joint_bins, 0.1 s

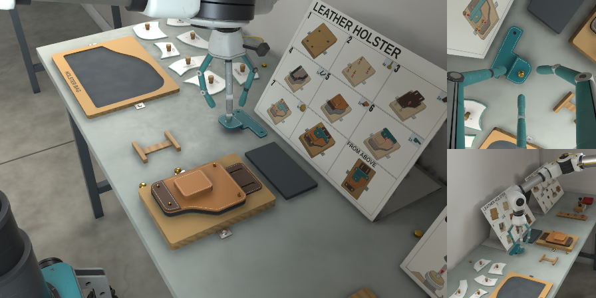R joints 80 13 -106 64 -92 69 48, 576 21 57, 0 0 -100, -100 -8 0, 64, tips 0 -38 199, 33 19 200, -33 19 200. Torso joints 408. Base. Camera 133 -782 704, 36 67 -64, 88 -47 0

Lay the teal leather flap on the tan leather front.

126 127 128 126 127 127 127 92 128 128 128 128 128 128 128 128 128 128 128 128 128
